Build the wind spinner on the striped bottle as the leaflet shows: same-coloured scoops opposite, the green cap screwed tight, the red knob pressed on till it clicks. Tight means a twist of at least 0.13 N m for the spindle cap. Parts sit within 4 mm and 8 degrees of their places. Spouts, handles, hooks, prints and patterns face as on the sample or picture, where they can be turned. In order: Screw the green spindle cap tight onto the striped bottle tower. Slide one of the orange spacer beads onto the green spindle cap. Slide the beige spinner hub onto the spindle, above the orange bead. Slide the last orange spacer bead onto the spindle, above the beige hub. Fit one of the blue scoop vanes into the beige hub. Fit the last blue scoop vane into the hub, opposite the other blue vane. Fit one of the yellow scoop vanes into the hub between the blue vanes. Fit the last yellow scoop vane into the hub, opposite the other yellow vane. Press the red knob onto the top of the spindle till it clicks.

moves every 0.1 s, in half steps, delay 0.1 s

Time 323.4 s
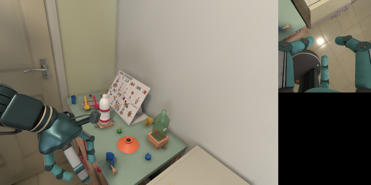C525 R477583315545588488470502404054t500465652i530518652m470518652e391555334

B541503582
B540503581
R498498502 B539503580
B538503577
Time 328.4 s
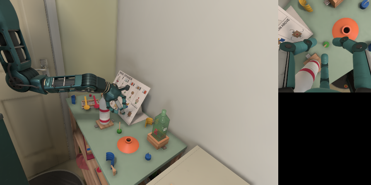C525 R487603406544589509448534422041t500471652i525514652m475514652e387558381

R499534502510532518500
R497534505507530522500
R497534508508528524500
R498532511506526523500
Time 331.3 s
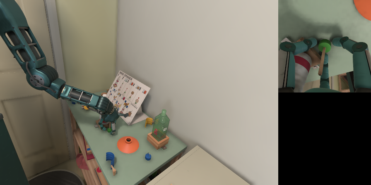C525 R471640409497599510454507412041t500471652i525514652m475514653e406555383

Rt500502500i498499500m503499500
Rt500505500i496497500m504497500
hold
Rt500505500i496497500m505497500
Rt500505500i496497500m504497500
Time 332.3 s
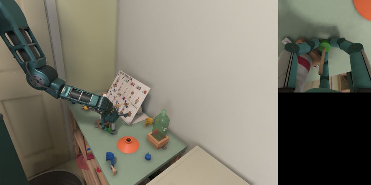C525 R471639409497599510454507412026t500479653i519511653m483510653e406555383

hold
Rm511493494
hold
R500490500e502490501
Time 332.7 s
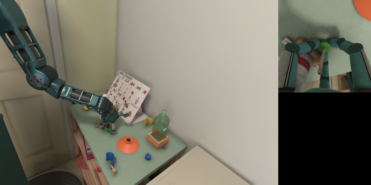C525 R471639409497599510454507412024t500479652i518511652m483510652e406555383

R500476500e502476501
R500466500e502464501
R500470500e502468501
R500484500e502482501
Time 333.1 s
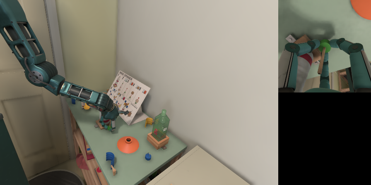C525 R471634409497599510454507412024t500479652i518511652m483510652e406549383

hold
Ri487491493
R502498501i487491493
Ri487491493
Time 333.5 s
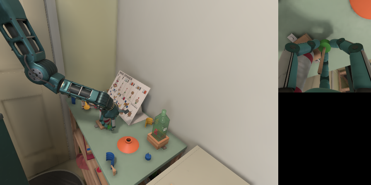C525 R472633409497599510454507412024t500479652i518511652m483510652e406548383

R500496500i488491493
R498482499i488491493
R498462499i488491494m511493495
R503438499501500491500i488491494m511493495
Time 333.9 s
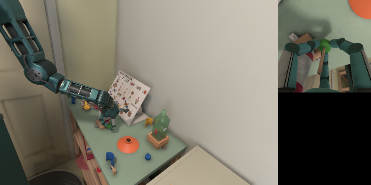C525 R472629409497599510454508412024t500479652i518511652m483510652e404549383

R503422499503500481500i488491494m511493495
R501420498504500472500t500512495i487490493m512492494
R498424496503500466500t500513494i485489492m514491492
R495420497503500463500t500515493i483488490m516490491
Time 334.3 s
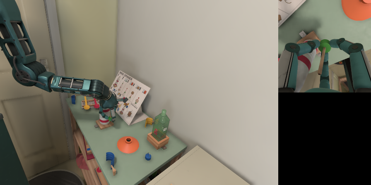C525 R473613408515598512456518412024t500479652i518511652m483510652e391552381

R490412501503500463500i482487490m516490491
R485404512502496468500i482487490m516490491
R478400522502492475500i483487490m516490491
R474402533500490488500i483487490m516490491
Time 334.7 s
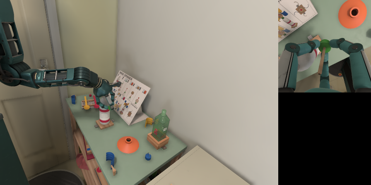C525 R470594410537592514464528411024t500480652i518510652m483510652e377552380

R473408542499488502500i483487490m516490491
R474422547499486516500i483487490m516490491
R477438550497486527500i483487490m516490491
R481460543494488534500i483487490m516490491
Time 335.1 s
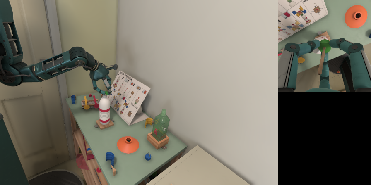C525 R464577420528595516470525408024t500480652i518510652m483510652e383552381

R487478534493490536500t500513494i485488492m514491493
R491500525494494534500t500512495i487489493m512492494
R493522517493496529500t500511495i489490494m510493495
R493536510495496518500i489490493m510493494
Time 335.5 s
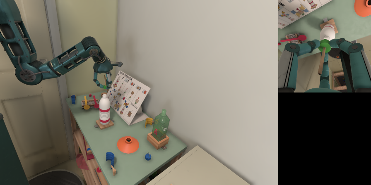C525 R461577425504599512470513405024t500479652i518511652m483510652e396551385

R498538503i489490493m511492494
R500526500i489489493m511492494
R498512499i489489494m511492495
R500502500i489489494m510493495
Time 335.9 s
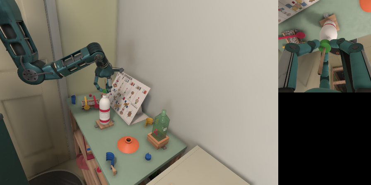C525 R461582426501599511471511405024t500480652i518511652m483510652e396551385

Ri489489494m510493495
Ri489489494m511492494
Ri489489494m511492494
R497500498i488489493m511492494
R494500494501500503500i488489494m510493495
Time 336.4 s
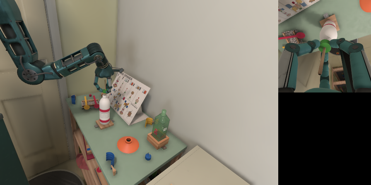C525 R461582426501599511471511405024t500480652i519511652m483510652e396551385

R496500492499500504500i489489494m510493495
R499500494i489489494m510493495
Ri488489494m510493495
Ri488489494m510493495
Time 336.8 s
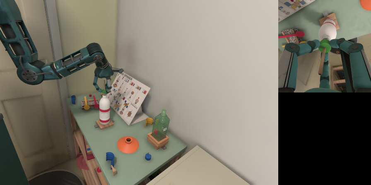C525 R460582424499599511470510405024t500480652i519511652m483510652e396551385

Ri488489494m510493495
R497502501i488489493m510493495
R497506501i488489493m510493495
R499510502498500499500i488489493m510493495
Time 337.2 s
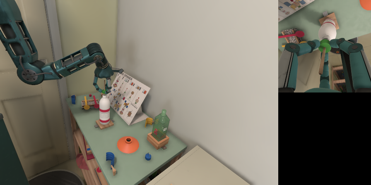C525 R460583424499599511470510405024t500480652i518511652m483510652e396551385

R500512500i489489493m510493495
R500510500i489489493m510493495
R500510500i489489493m510493495
R500510500i489489493m510493495
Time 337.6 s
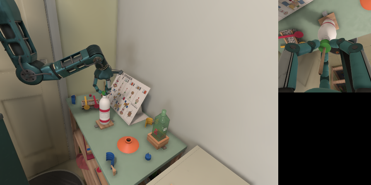C525 R460585424499599510470510405024t500480652i518511652m483510652e395551385

R500510500i489489493m510493495
R500508500i489489494m510493495
R500508500i489489494m510493495
R500510500i489489494m510493495
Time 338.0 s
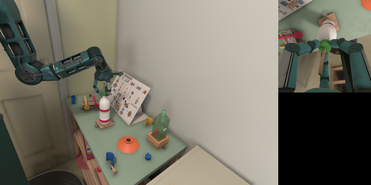C525 R460587424499599510470510405024t500480652i518511652m483510652e394551385

R500510500i489489493m510493495
R497508501t500512494i488488492m511492494
R500500500t500513494i486487492m513491493
Rt500514493i485486491m514491492
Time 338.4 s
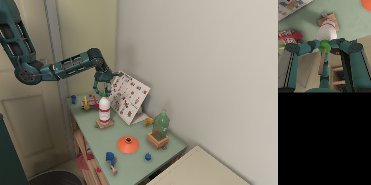C525 R460588424500599510470510405024t500480652i518511652m483510652e394551385

R500500500i485486491m513491493
Ri485486491m513491493
Ri485486491m513491493
Ri485486491m513491493
R497500501500506500500t500513494i487487492m511492494
R497500501500536500500t501514494i486486492m513491494
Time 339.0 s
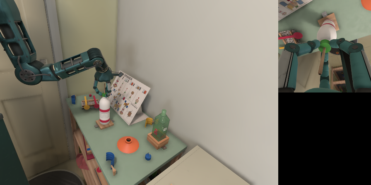C525 R460588424499599510470510405024t500480652i518511652m483510652e394551385

R497500501500566500500i485486491m513491493
R497500501500584500500t501516492i483485489m516489491
R497500501500582500500t501518491i481483488m518488489
R497500501501554498500t501520490i479482486m520487488
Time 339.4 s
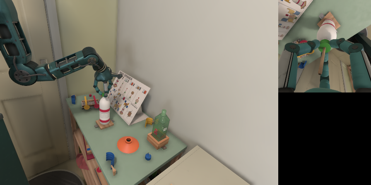C525 R460588425504599509431509428024t500479652i518510652m484509652e386552383

R498500499i479482486m520487488
R498500499500504500500t501520490i479482486m519487488
Ri480482486m519487488
Ri480482486m519487488
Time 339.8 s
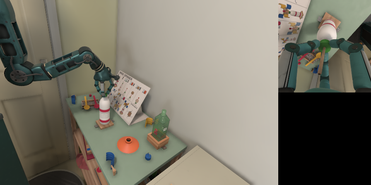C525 R460588425505599509420510441023t500480652i518510652m484509652e385552383

Rt500515493i484487491m515490492
Rt500505498i494495498m505496498
R498500499500498500500t500499500i501500500m499500500
R498500499499496502500t500499500
R500500500499490502500t500499500i501501500m499501500
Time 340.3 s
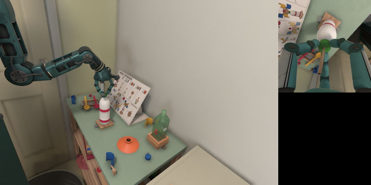C525 R460588425505599509421509440027t500477652i519511652m483510652e385552383

R500502500497462501500t500499500i502501500m498501500
R500502500494432501500t500497500i503502500m497502500
R502502501493410503500t500497499
R503500502494400501500
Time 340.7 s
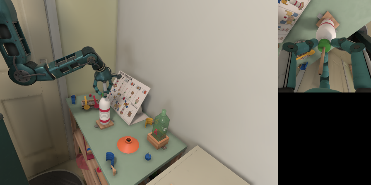C525 R459588424500600506452506412033t500474652i522513652m480512652e391551385

R504500501494396498500t500499500m497502500
R502500501492396497500
R502500501494402498500
R499500502495414497500i501500500
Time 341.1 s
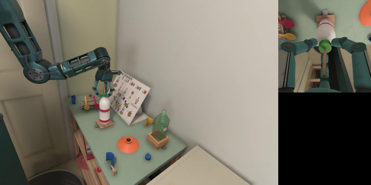C525 R460588425499600501523501403037t500473652i523513652m477513652e403549388

R500500500497448498500
R500500500500480500500
R500500500
hold
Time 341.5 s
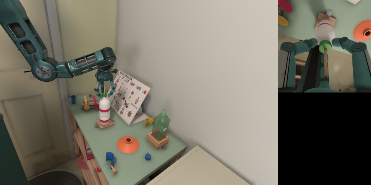C525 R460588425500600500545501411037t500473652i523514652m477513652e407548389

Rt500502500i498499500m502499500
Rt500504500i496498500m504498500
R500500500498502499500t500504500i496498500
R500500500498506499500t500504500i496497500m504498500
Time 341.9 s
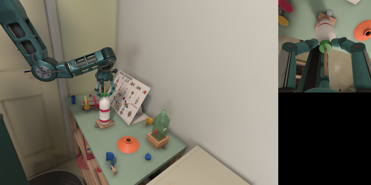C525 R460588425500600500545500411031t500477652i521512653m480512652e407548389

R498500499500516500500t500504500i499500500m504498500
R498500499500542500500t500504500m504498500
R498502499500568500500t500500499i498499499m501500500
R500502500500588500500t500507497i488493495m509495496
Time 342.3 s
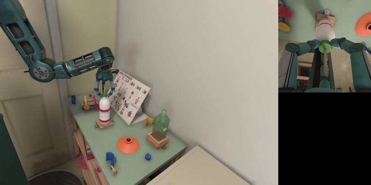C525 R460588425500600500519500402028t500479653i521512653m482510653e403549388

R500500500500598500500t500513494i480489490m516491491
R500500500500600500500t500519491i475485485m523487486
R500500500500600500500
R500500500501594498500i477486486
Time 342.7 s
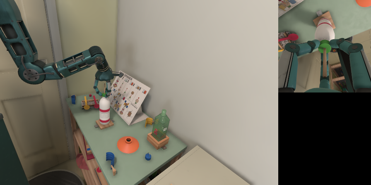C525 R460589425499600500450499413023t500480652i518510652m484509652e393551386

R500500500499582497500
R500498500499552497500
R500498500500520500500
hold
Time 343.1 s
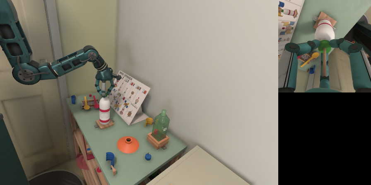C525 R460589425500600500421500439023t500480652i518510652m484509652e390552386

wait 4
R498498499i478486486m521487486
Ri478486486m521487486
Rt500519490i478486486m521487486
Ri478486487m520487487
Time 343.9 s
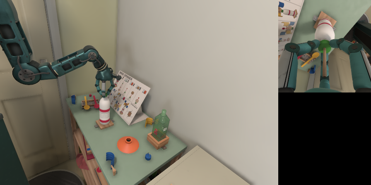C525 R460589425500600500421500438024t500480652i518510652m484509652e390552386

Ri478485487m520487487
Rt500510496i488492494m511493494
Rt500500501i499500500m501500500
R498498499500498500500t500499500i501500500m499500500
R498498499500496500500t500499500i501501500m499501500
R498500499500478500500t500499499i501501499m499501499
R500500500500448500500t500498499i502501499m498501499
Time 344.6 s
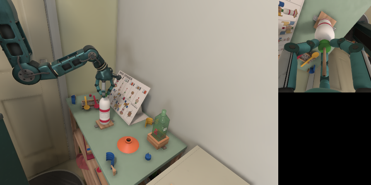C525 R460588425500600500423500436028t500477653i520512653m482510652e390552386

R500500500500420500500t500497499i503502500m497502500
R501500498500404500500
R503500499500398500500m497502500
R503500499500396500500t500499501m497502501
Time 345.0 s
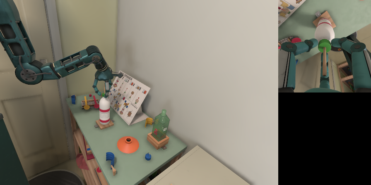C525 R460589424500600500470500404034t500474652i523513652m479512652e397550387

R502498501500400500500
R500498500500408500500
R500500500499432502500
R500500500499466502500
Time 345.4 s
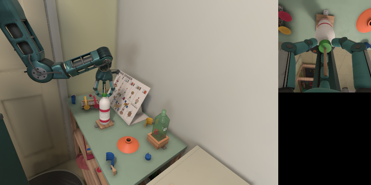C525 R460588424500600500537500407037t500473653i523513652m477513653e406548389

hold
hold
Rt500503500i498499500m503499500
R500500500500502500500t500506500i496498500m504497500
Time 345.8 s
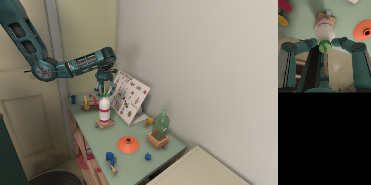C525 R460588425500600499545499411037t500473653i523513652m477513653e407547389

R500500500500506500500i496498500m505497500
R500500500500516500500t500506500i496497500m505497500
R500500500500542500500t500506500i500500499m505497500
R498500499500568500500t500502499i498499499m501499499
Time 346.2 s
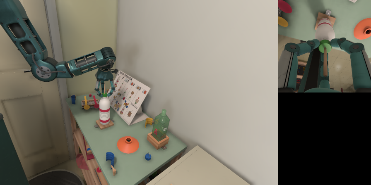C525 R460588425500600499537499407027t500479653i520512653m482511653e405548389

R498500499500588500500t500508496i489494495m510494495
R498502499500598500500t500515492i480488490m518489489
R501502498500602500500t500520489i475485485m523487485
R498500499499600497500
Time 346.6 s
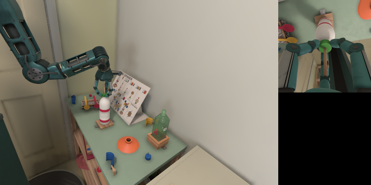C525 R460589425499600500475499403024t500480652i519511652m484509652e396551386

R499500497499594497500i476486486m522487486
R499500497499582497500
R499498497500552500500
hold
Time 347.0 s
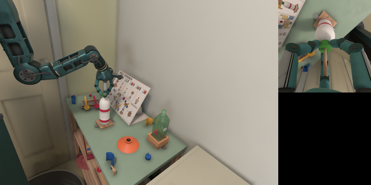C525 R460589425500600500423500436023t500480652i519511652m484509651e390552386

hold
R499498497498500499500
hold
hold
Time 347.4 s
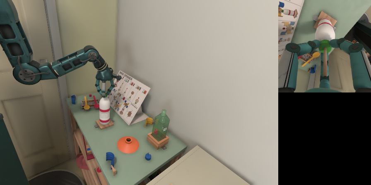C525 R460589425500600500421500439023t500481652i519511652m484509651e390552386

Rt500515493i482489490m517490491
R498498496500498500500t500505498i493496497m506497497
R498498496500496500500t500499500i501500500m499500500
R499500497499488502500t500499500
R499500497497462501500t500499500i502501500m499501500
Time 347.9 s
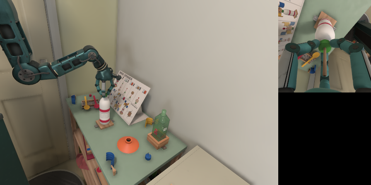C525 R460588425500600501422500438027t500478653i520511652m482510652e390552386

R499500497500432500500t500499500i502501500m499501500
R498500499500410500500t500496499i504502500m496503500
R500500500500400500500t500496499i502501500
R502500501500396500500t500496499i502501500m496502500
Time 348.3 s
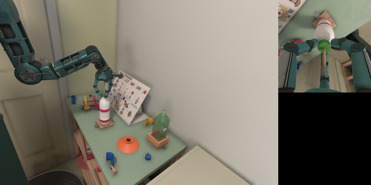C525 R460589424500600499461499408033t500475652i522513652m480512652e395551386

R502500501502398501500t500499500
R502500501502404501500
R503500499500416500500
R501498498500448500500
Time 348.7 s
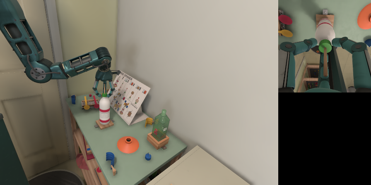C525 R460589425500600500531500405038t500473652i524514652m477513652e405548389

R500498500
hold
R500500500500500500500
hold
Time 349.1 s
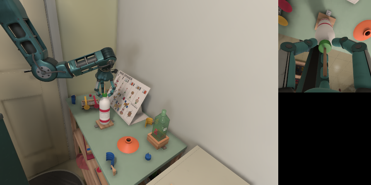C525 R460589424500600500545500411038t500473652i524514652m477513652e407548389

R500500500
hold
hold
hold
